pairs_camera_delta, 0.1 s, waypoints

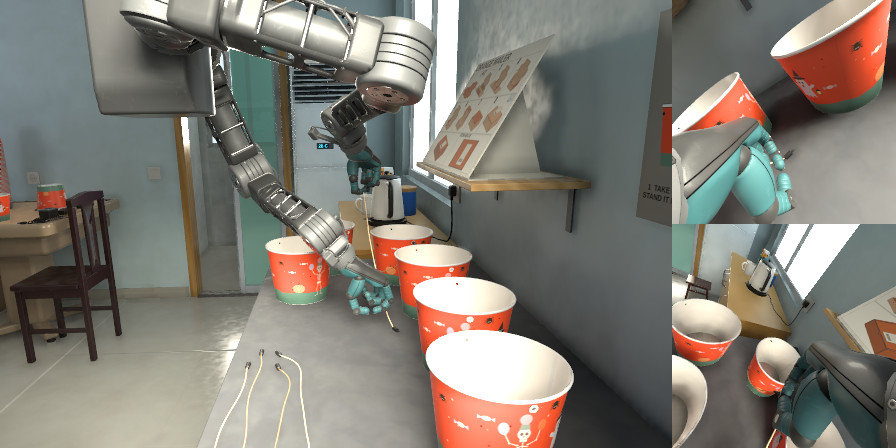R 65 -68 1128, 3 97 22, 55 -20 81, 0, tips 18 38 105, 19 54 107, 7 45 63, -10 43 56. L 76 202 992, 2 98 21, -97 7 -22, 0, tips 18 -36 104, 19 -57 105, 6 -44 72, -10 -40 65. Base. Camera 453, -2 -98 -21

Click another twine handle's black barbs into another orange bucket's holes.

R: position x=+1 y=+0 z=+0 rotation rx=+0.1 ry=+0.7 rz=+0.2 thumb thumb_x=+1 thumb_y=+14 thumb_z=-6 index index_x=+5 index_y=-19 index_z=-19 middle middle_x=+0 middle_y=-1 middle_z=+1 ring ring_x=+0 ring_y=+0 ring_z=+0 | L: position x=+31 y=+14 z=+3 rotation rx=+0.0 ry=-4.7 rz=-1.2 grip=+2 thumb thumb_x=-1 thumb_y=+3 thumb_z=+3 index index_x=-1 index_y=-4 index_z=+3 middle middle_x=+0 middle_y=+0 middle_z=+2 ring ring_x=+0 ring_y=+0 ring_z=+2 | base forward=+0 left=+0 turn_left=+0.0
